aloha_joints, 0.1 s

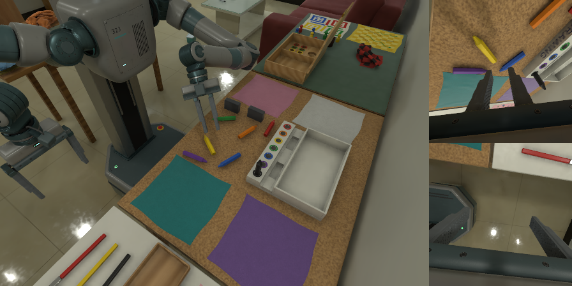R joints 20 118 -28 133 -74 69 -152, 330 -504 140, 0 0 -100, 0 -100 0, 128. L joints 66 14 -70 126 -139 99 39, 549 -79 96, 53 -33 -78, 75 61 25, 33. Torso joints 573. Base. Camera 891 -577 711, -36 55 -76, 83 55 0
[1.156, 0.250, -1.220, 2.204, -2.423, 1.724, 0.676, 0.26, 0.357, 2.053, -0.488, 2.320, -1.285, 1.207, -2.647, 1.00, 0.573, 0.000, 0.000, 0.000]

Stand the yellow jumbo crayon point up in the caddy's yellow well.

[1.103, 0.259, -1.193, 2.244, -2.451, 1.729, 0.858, 0.26, 0.356, 2.053, -0.488, 2.320, -1.286, 1.207, -2.646, 1.00, 0.573, 0.000, 0.000, -0.001]
